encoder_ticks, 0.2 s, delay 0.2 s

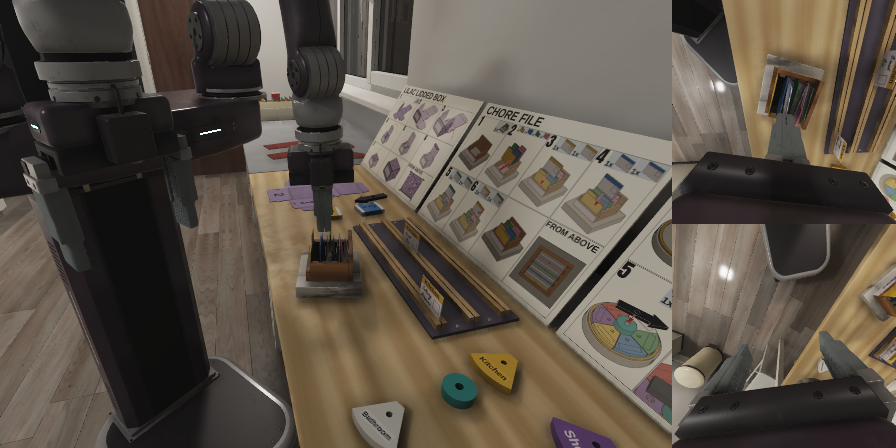R joints -11 15 10 135 0 20 11, 322 -137 979, 0 0 -100, 0 100 0, 94. L joints -12 2 61 102 -7 14 -30, 324 142 884, 2 3 -100, 75 67 3, 0. Torso joints 739. Base. Camera 665 -261 1140, -55 71 -44, 79 62 0
1921,2221,2161,3580,2048,2278,2176,94,1916,2070,2747,3210,1965,2204,1711,0,739,0,0,2048

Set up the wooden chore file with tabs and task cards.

1921,2221,2161,3580,2048,2278,2175,94,1917,2105,2773,3180,1943,2170,1733,0,739,0,0,2048
